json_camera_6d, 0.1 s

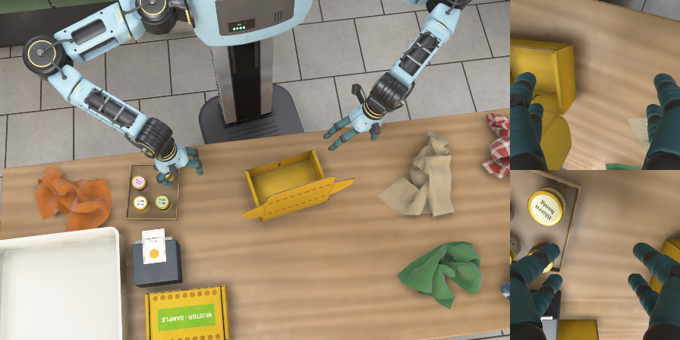R -198 5 1368, 17 38 91, 94 -34 -3, 72, tips 19 -42 131, 19 45 131, -19 45 131, -19 -45 131. L 262 -92 1362, -23 42 88, 91 -22 34, 112, tips 19 66 131, 19 -66 131, -19 -66 132, -19 66 131. Base. Camera 1411, -2 -33 -94
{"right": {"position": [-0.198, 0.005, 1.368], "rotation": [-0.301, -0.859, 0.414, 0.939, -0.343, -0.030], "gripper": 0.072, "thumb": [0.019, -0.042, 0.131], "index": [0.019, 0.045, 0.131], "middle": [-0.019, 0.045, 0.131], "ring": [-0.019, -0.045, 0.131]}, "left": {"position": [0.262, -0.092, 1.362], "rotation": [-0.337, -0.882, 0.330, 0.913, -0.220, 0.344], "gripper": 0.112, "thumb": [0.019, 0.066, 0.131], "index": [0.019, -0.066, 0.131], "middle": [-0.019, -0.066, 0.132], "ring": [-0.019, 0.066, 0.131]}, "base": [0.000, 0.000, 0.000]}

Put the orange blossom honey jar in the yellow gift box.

{"right": {"position": [-0.256, -0.020, 1.393], "rotation": [-0.286, -0.834, 0.472, 0.954, -0.292, 0.064], "gripper": 0.050, "thumb": [0.019, -0.030, 0.131], "index": [0.019, 0.034, 0.131], "middle": [-0.019, 0.033, 0.131], "ring": [-0.019, -0.033, 0.131]}, "left": {"position": [0.262, -0.091, 1.362], "rotation": [-0.337, -0.882, 0.330, 0.913, -0.220, 0.344], "gripper": 0.112, "thumb": [0.019, 0.066, 0.131], "index": [0.019, -0.066, 0.131], "middle": [-0.019, -0.066, 0.132], "ring": [-0.019, 0.066, 0.132]}, "base": [0.000, 0.000, 0.000]}
